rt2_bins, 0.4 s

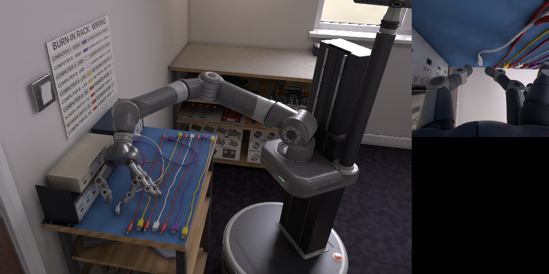R 747 34 45, 28 65 -70, -89 45 6, 26, tips 0 -30 176, 30 124 157, 0 20 178, -30 121 161. Base. Camera 811 856 756, -34 -78 -52, -92 38 3

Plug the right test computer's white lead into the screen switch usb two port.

0 129 128 127 130 126 130 224 128 132 128 128 128 128 128 130 129 128 128 128 128 128 128
